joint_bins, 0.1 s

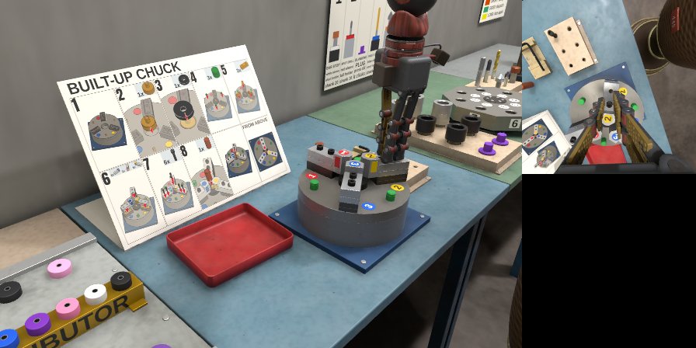R joints -22 0 37 109 0 34 -60, 436 166 152, 0 0 -100, -99 14 0, 17. Torso joints 205. Camera -93 780 507, 75 -47 -47, -53 -85 1

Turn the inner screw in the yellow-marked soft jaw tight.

128 128 128 128 128 127 86 50 128
